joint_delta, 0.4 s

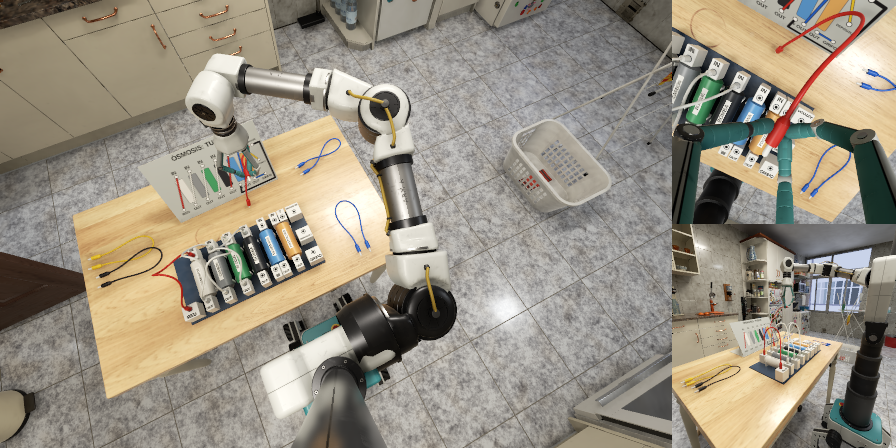R joints 110 19 -103 73 -71 89 -38, 578 -1 340, 0 0 -100, 0 -100 0, 8, tips 0 -17 199, 5 4 197, -6 5 197. Torso joints 384. Base. Camera 46 -30 1123, 32 -16 -93, -44 -90 0

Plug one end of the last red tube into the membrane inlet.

R434499460539455412537492t500522492i498486497m500488498
